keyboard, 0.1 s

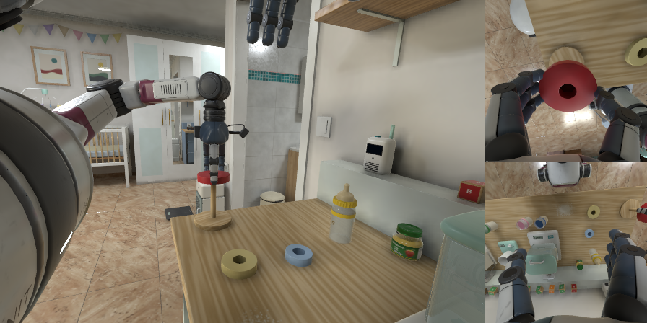R 59 -106 278, 0 100 0, -37 0 93, 126, tips 0 -75 145, 23 74 147, 0 74 147, -23 74 147. L -76 174 638, 0 100 -1, 12 0 -99, 84, tips 0 54 145, 23 -41 147, 0 -48 147, -23 -42 147. Camera 324, 1 21 98, 100 -3 0

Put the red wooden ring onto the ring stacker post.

L> f12 x15
